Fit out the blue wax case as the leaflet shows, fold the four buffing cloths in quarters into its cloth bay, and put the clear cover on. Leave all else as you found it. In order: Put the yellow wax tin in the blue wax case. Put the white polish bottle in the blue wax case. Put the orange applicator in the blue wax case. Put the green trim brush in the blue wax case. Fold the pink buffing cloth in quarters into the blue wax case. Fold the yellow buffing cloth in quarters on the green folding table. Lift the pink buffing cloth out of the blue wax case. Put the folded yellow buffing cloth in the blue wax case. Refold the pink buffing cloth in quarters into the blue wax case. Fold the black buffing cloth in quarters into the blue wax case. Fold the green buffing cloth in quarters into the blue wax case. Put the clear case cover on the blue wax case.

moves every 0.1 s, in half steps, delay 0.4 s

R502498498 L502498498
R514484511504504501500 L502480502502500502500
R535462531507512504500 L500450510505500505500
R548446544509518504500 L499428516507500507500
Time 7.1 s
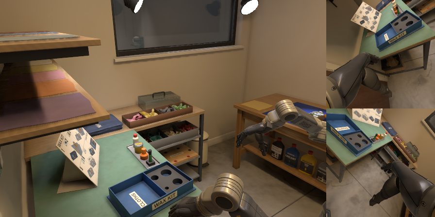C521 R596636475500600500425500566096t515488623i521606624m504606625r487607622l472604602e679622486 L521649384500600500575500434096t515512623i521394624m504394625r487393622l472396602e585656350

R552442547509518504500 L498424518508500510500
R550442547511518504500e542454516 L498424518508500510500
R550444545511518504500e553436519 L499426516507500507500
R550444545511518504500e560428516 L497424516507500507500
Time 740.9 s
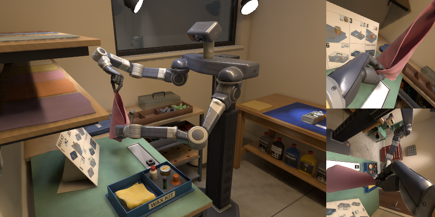C521 R430589565494588453599499485000t515541625i524550625m507549626r490543556l478542551e453576638 L442644551511543590599495490000t515462625i524449626m507446626r490460566l478461560e539627487

Lt502482493i497509496m499508495r500500497l501500497
Lt502479493i496510496m499509495
Lr500500497l501500497
Lr500500497l501500497
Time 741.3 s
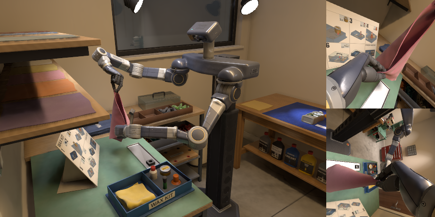C521 R430589565494588453599499485000t515541625i524550625m507549626r490543556l478542551e453576638 L442644551511543590599495490000t514462626i525449626m506448627r490460566l478461560e539627487

Lr500500497
Lr500500497l500500498
Lr500500497l500500498
Ll500500498
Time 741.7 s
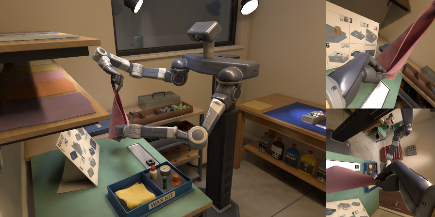C521 R430589565494588453599499485000t515541625i524550625m507549626r490543556l478542551e453576638 L442644551511543590599495490000t513462626i524450625m506449626r490460563l479461557e539627487

Lr500499498l500499498
Lr500499498
hold
Lr500499499l500499499
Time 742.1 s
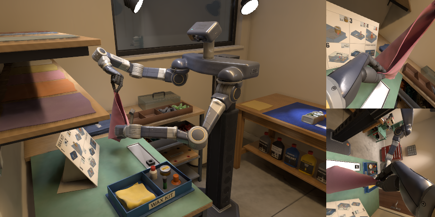C521 R430589565494588453599499485000t515541625i524550625m507549626r490543556l478542551e453576638 L442644551511543590599495490000t513462626i523450625m506449626r490460559l479461554e539627487

hold
Lr499499499l500499499
R504498501502502500500 L504496499r499499499l500499499
R504494503502508498500 L507490495496498499500r499499499
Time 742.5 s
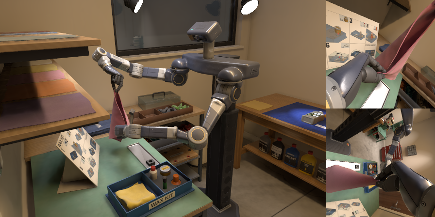C521 R430589565494588453599499485000t515541625i524550625m507549626r490543556l478542551e452576638 L442644551511543590599495490000t513462626i523450626m506449626r490459557l478459552e539627487

R503492505501516496500 L510484490492496498500r500498499
R505490507502522492500 L513480488490496498500
R505490507502524490500 L515480487490494500500e510476471
R503490507502526492500 L517478487488494500500e510474471
R503492505502526492500 L517478485488494498500e509476475
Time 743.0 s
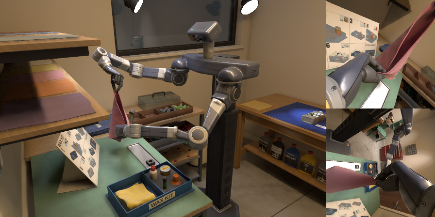C521 R430589566493589455598498481000t515541625i524550625m507549626r490543556l478542551e453577640 L442643550510545589599495491000t513462626i523450626m506449626r490458556l478458551e540626486

R505492507502526490500 L517476487488494498500
R505492507502526490500 L515476487488494498500
R505492505502526492500e511500525 L515476487488494498500
R505492505502526492500e511496525 L515476487488494498500
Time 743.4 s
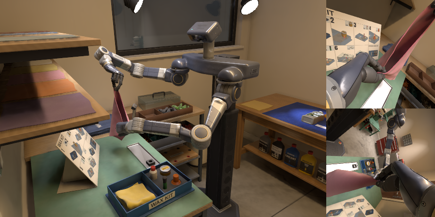C521 R430587567490590458591492460000t515541625i524550625m507549626r490543556l478542551e454577645 L445638547507553585600493497000t513462626i523450626m506449626r490457555l478458550e542621479

R503494505502528492500e511498525 L517478487488496498500
R503494505502528492500 L517478487488496500500
R505496505502526490500 L517478487488494500500
R505496503502526490500 L515478487488494498500
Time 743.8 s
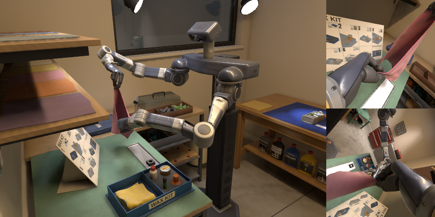C521 R430586569488591462581487443000t516541625i524551625m507549626r490543556l478542551e457577651 L447634544504560580600491502000t513462626i523450626m506449626r490457555l478458550e544615474

R505498503502526492500 L515480487488494498500
R505498503502526492500 L515480487488494498500
R505500503502526490500e514494521 L517480487488494498500e505464487
R505500503502526490500 L517482487488494498500e505462487
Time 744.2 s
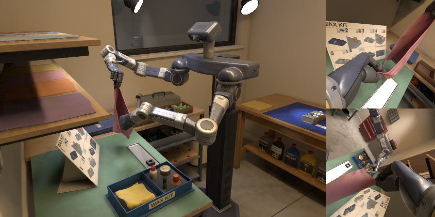C521 R430585570487593465569483429000t516541625i524551626m507549626r490543556l478542551e459577656 L450630541501566575599490507000t513462626i523450626m506449626r490457555l478458550e546609470

R505502503502526492500 L515484487488494498500
R506504501502526492500 L515484487488494498500
R506504501502526492500 L515484487488494500500
R506506501502526492500 L515484487488494500500
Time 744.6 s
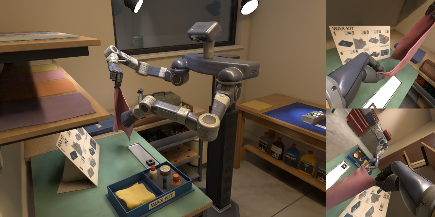C521 R431586571487594470550480416000t516541625i524551626m507549626r490543556l478542551e462577661 L453626538499573568599489513000t513462626i523450625m506449626r490457555l478458550e547601467

R506508501502528492500e517490520 L516486489488494498500
R506508499502526490500e517484518 L514486489488494498500
R506510501502526490500 L515488487488496498500
R508512500502526492500 L515490487488494498500
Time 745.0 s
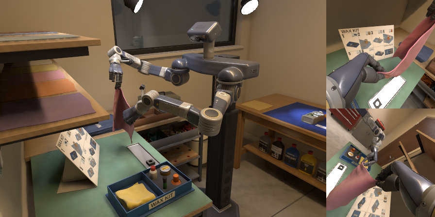C521 R431587572487596474531479407000t516541625i524551626m507548626r490543556l478542551e466576665 L455623534497579561598490519000t513462626i523450625m506449626r490457555l478458550e549595465

R508512500502526492500 L515490487488494498500
R508514500502526490500 L515490487488494498500
R508516500502526492500 L515492487488494498500
R508516500502526492500 L514494489488494500500
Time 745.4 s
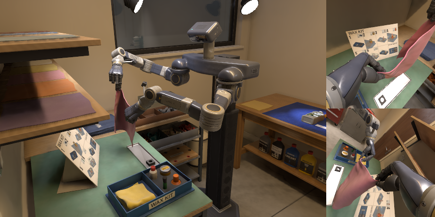C521 R432589572489597477512479403000t516541625i524551626m507548626r490543556l478542551e470573669 L458621532496584554597490523000t513462626i523450625m506450626r490457555l478458550e549589464

R508518500504526491500e507494505 L516494489488494498500e502472498
R509520498504528491500e504496503 L516494489488494498500
R507520497502528492500e504498503 L515496487488494498500
R509522498502526492500e502502502 L515496487488494498500
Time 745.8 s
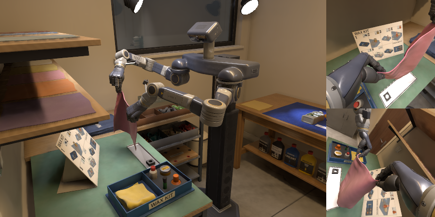C521 R433593572492598481489480403000t516541625i524551626m507548626r490543556l478542551e473571672 L461620528494589545595491530000t513462626i523450625m506450626r490457555l478458550e550584464

R509522496502526492500e498500498 L515496487488494498500
R509522496502526492500e498498498 L515498487488494498500
R511524496502526492500e496504497 L514498489488494498500
R511526496502526490500e495502495 L514498489488494500500
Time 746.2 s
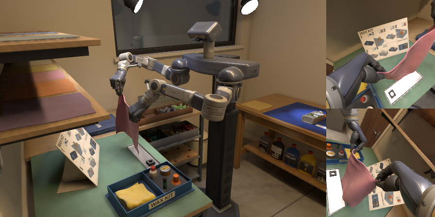C521 R434598572495599484468483407000t516541625i524551626m507548626r490543556l478542551e474571673 L464619525494593537593492535000t513462626i523450625m506450626r490457555l478458550e551579464

R509526494502526490500e493496493 L514498489488496500500
R509524494504526493500e488502489 L515498487488494498500
R511526494504526493500e488502489 L515498487488494498500
R512526492502528492500 L514500489488494498500
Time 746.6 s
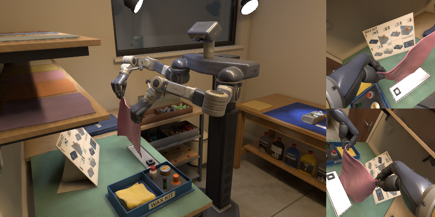C521 R436603571498599486452487414000t517541625i524552626m507548626r490543556l478542551e474571673 L466619523494595529592494539000t513462626i523450625m506450625r490457555l478458550e551574464

R512526492502528490500e488492487 L514500489488494498500
R512526492502526490500e481508482 L514498489486494497500
R512528492502526492500e480512480 L514498489486494497500
R510524492504524493500 L512498490490494498500
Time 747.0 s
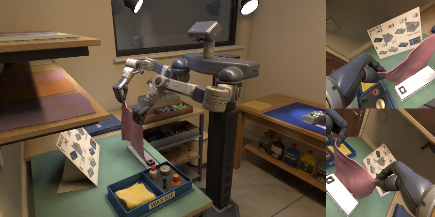C521 R438610569502599488433493427000t517542625i524552626m507548626r490543556l478542551e472570671 L469619519494598519590497544000t513462626i523450625m506450625r490457555l478458550e552570465

R509518494501518494500 L512498492492496498500
R507512497501512496500 L509500494
R506504499 L504500499498500500500
hold
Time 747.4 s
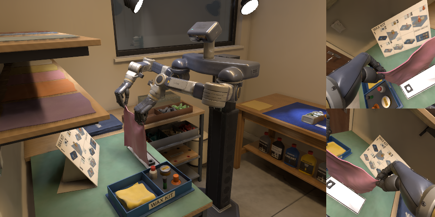C521 R439616568506599488421498439000t517542625i524552626m507548626r490543556l478542551e469571668 L471619517495599511588499548000t513462626i523450625m506450625r490457555l478458550e551567466

hold
hold
hold
L504498499
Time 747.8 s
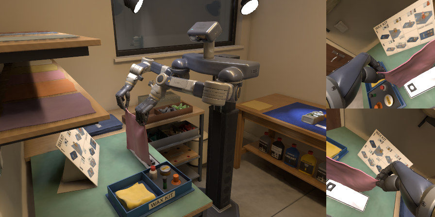C521 R440618567508599488416500445000t517542625i524552626m507548625r490543556l478542551e468571667 L472619516496600508587500549000t513462626i523450625m506450625r490457555l478458550e551566466

hold
hold
hold
hold
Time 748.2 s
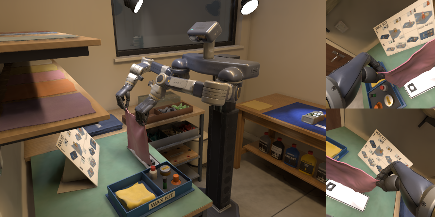C521 R440618567508599488416500445000t517542625i524552626m507548626r490543556l478542551e468570667 L472619515496600508587500549000t513462626i523450625m506450625r490457555l478458550e551566466

hold
hold
hold
hold
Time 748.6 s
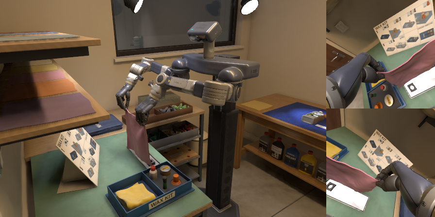C521 R440618567508599489416500445000t517542625i524552626m507548626r490543556l478542551e468570667 L472619515496600508587500549000t513462626i523450625m506450625r490457555l478458550e551566466

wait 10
R498504498 L496504497
R495510495 L491508494
R491516492 L486512489
R487518491 L482514486
R485520491 L482514488
R485520491 L484514489
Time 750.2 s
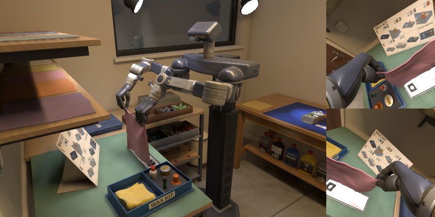C521 R440619567508599489417500445000t517542625i524552626m507548626r490543556l478542551e467571666 L471620515496600508587500549000t513462626i523450625m506450625r490457555l478458550e551567466

R486518489 L486516489e493504503
R486516489 L486518489e493504503
R482514488 L486518489e494510501
R478512486 L486518489e492518500
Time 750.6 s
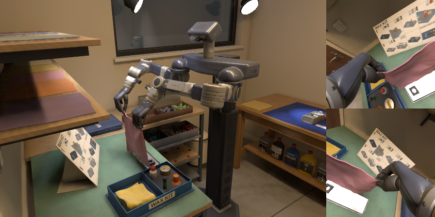C521 R436623565508599489416501445000t517542625i524552626m507548626r490543556l478542551e465574664 L466623512496600508587499549000t513462626i523450625m506450625r490457555l478458550e549570466

R478510486 L486516489e492518500
R478508486 L484516489e491512502
R480508486 L484514489
R482510486 L484514489
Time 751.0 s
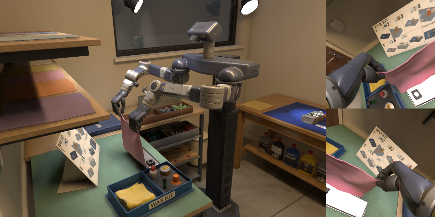C521 R432627562508599489416501445000t517542625i524552626m507548626r490543556l478542551e462576661 L463627510496600508587500549000t513462626i523450625m506450625r490457555l478458550e548571466

R484512489e489504482 L484514489
R484514489e491502484 L484516489
R484514489 L486516489
R486516489 L486516489
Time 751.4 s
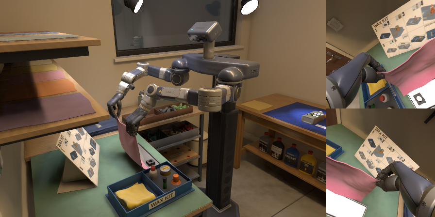C521 R427629559508599489417501445000t517542625i524552626m507548626r490543556l478542551e460578657 L459630507496600508587499549000t513462626i523450625m506450625r490457555l478458550e546574467

R486518489 L484518489
R484520491 L484520489
R485522491 L485522491
R487522491 L487520491
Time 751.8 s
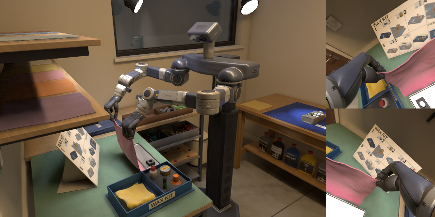C521 R423632556508599489417501445000t517542625i524552626m507548626r490543556l478542551e458579654 L455634505496600508587499549000t513462626i523450625m506450625r490457555l478458550e544577467

R489520492 L489520492e491510504
R491520492 L491522492e491510504
R491522492 L491522492e493512505
R491524492 L491524492e491512506
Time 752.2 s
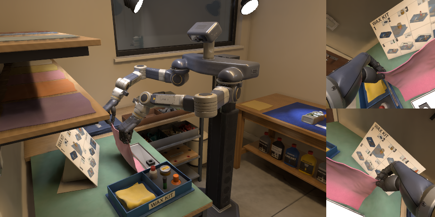C521 R419638554508599489416501445000t517542625i524552626m507548626r490543556l478542551e457583651 L451640503496600508587500549000t513462626i523450625m506450625r490457555l478458550e543580468

R489520492 L489522494e489518506
R489518492 L487520491e489518506
R489524494 L489524492e489514506
R489526492 L491524492
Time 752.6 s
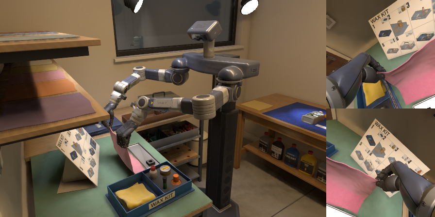C521 R417643553508599489417501445000t517542625i524552626m507548626r490543556l478542551e456586649 L449645501496600508587500549000t513462626i523450625m506450625r490457555l478458550e541583469

R489522492 L489520492
R491522492 L489522492
R489522494 L491522494
R489522492 L491522492
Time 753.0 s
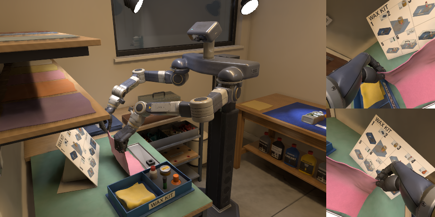C521 R413648550508599488416501445000t517542625i524552626m507548626r490543556l478542551e455589646 L445650499496600508587500549000t513462626i523450625m506450625r490457555l478458550e539585470

R491522492e495508483 L489522492
R491520494 L491522494
R493516495 L493516495
R495512497 L497510495
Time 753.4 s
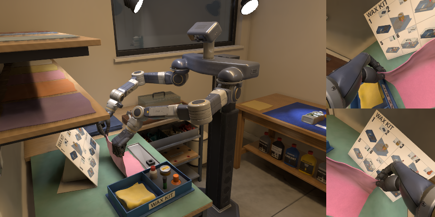C521 R410654549508599488417501445000t517542625i524552626m507548626r490543556l478542551e454592644 L442655497496600508587500549000t513462626i523450625m506450625r490457555l478458550e538589471

L500504498
hold
hold
hold
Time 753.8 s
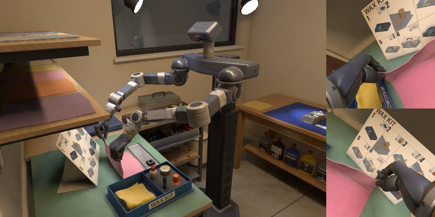C521 R408658548508599489417501445000t517542625i524552626m507548626r490543556l478542551e453594641 L440659496496600508587500549000t513462626i523450625m506450625r490457555l478458550e536591473

R502498498
hold
hold
hold
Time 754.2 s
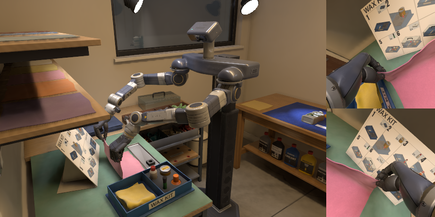C521 R408658548508599488416500445000t517542625i524552626m507548626r490543556l478542551e454594641 L440659496496600508587500549000t513462626i523450625m506450625r490457555l478458550e536592473

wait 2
R509504504 L507504504
R515510507 L513510507
R518516510500500502500 L518516510500500502500
R520518510 L520518510
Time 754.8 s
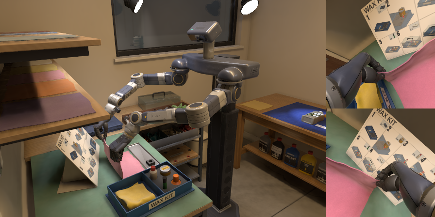C521 R408658547508599488416500445000t517542625i524552626m507548626r490543556l478542551e453594641 L440659496496600508587500549000t513462626i523450625m506450625r490457555l478458550e536592473

R522520512497500504500 L522520511497500504500e502508498
R524522513497500504500 L522522512497500505500e505506497
R524522513497500504500 L522520512497500505500e507512497
R522522512497500505500 L522520511497500504500
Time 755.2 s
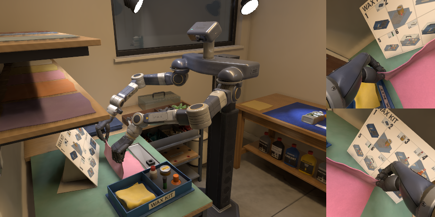C521 R411661549507599488417500445000t517542625i524552626m507548626r490543556l478542551e455596644 L443663498495600508587501549000t513462626i523450625m506450625r490457555l478458550e538593472

R522522512497500505500 L522520511497500504500
R524522513497500504500 L522522512497500505500
R524522513497500504500e511520514 L520520512497500505500
R524522513497500505500e513522515 L522520511497500504500
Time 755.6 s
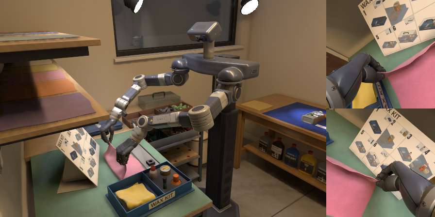C521 R415666552504599486417495445000t517542625i524552626m507548626r490543556l478542551e457600648 L447667500492600505587505549000t513462626i523450625m506450625r490457555l478458550e540595471

R522522512497500505500 L522520511497500504500
R522520511497500505500 L524522513497500505500
R524520511 L524522513497500505500
R524522513497500504500 L524522513499500506500e508520502
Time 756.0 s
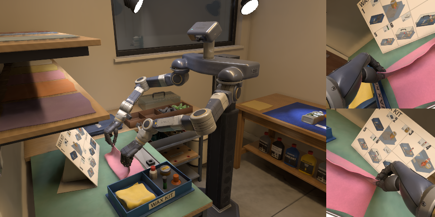C521 R420672555500599483417491445000t517542625i524552626m507548626r490543556l478542551e460605653 L452673503488599503587509549000t513462626i523450625m506450625r490457555l478458550e542599470

R522520512497500505500 L522520511497500505500e506516501
R522520512497500505500 L524520513497500504500e508520502
R524520513499500506500 L524520513497500504500e510522502
R524520513497500505500 L522520512497500505500e509522504
